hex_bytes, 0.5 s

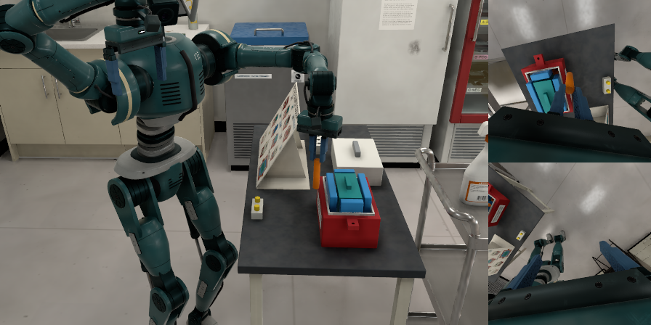R -225 309 976, 0 100 0, -63 0 -78, 110. L 189 594 1175, 0 100 0, -88 0 47, 17. Base. Camera 880, -1 46 89, 100 2 0

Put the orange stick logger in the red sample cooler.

80080080080080080000070F6548888018173C2E88800800800
